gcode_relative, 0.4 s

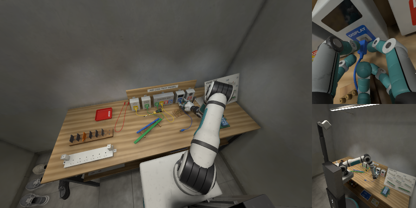R 667 -265 55, 88 26 -39, -39 -7 -92, 36, tips 0 -24 147, 21 -7 147, -5 32 146, 12 -17 94, -22 -7 147. Base. Head -14 49. Camera 19 166 878, 64 -16 -75, -24 -97 0

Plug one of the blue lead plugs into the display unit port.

G91 G1 X3.1 Y2.0 Z1.5 A-17.9 B-3.1 C-0.7 S35.8
